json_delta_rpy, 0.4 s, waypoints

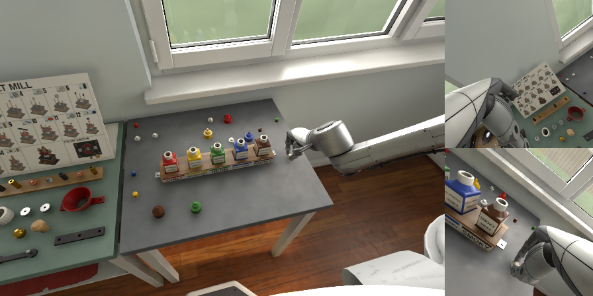R 538 -366 25, 0 0 -100, 100 0 0, 2, tips 16 38 134, 17 63 135, 7 48 72, -11 45 64. L 441 515 481, 0 0 -100, -100 0 0, 104, tips 9 10 133, 25 -112 135, 7 -113 135, -11 -113 131. Base. Head -13 51. Camera 128 -17 655, 61 -14 -78, -23 -97 0

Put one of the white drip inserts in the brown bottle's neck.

{"right": {"position": {"x": 7.5, "y": 22.7, "z": 75.0}, "grip": 0.00, "thumb": {"thumb_x": 0.0, "thumb_y": 3.5, "thumb_z": -1.0}, "index": {"index_x": 0.1, "index_y": -3.4, "index_z": -0.9}, "middle": {"middle_x": -0.1, "middle_y": -0.2, "middle_z": 0.3}, "ring": {"ring_x": 0.0, "ring_y": -0.3, "ring_z": 0.2}}, "left": {"position": {"x": -0.2, "y": -0.5, "z": 0.5}}, "base": {"forward": 0.0, "left": -0.1, "turn_left": 0.0}}
